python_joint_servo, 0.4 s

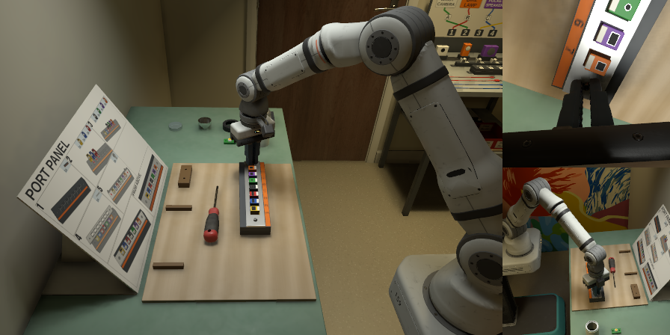R joints 47 38 88 0 54 -163, 464 -438 58, -1 1 -100, 90 43 -1, 7. Torso joints 461. Base. Camera 529 409 674, -6 -80 -60, -100 5 3
arm.servo_j([0.824, 0.670, 1.537, -0.003, 0.944, -2.841])
arm.gripper.move(0.007)
torso.move(0.461)
base.move(0.000, 0.000, 0.000)

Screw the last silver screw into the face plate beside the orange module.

arm.servo_j([0.825, 0.669, 1.540, -0.001, 0.940, -2.346])
arm.gripper.move(0.000)
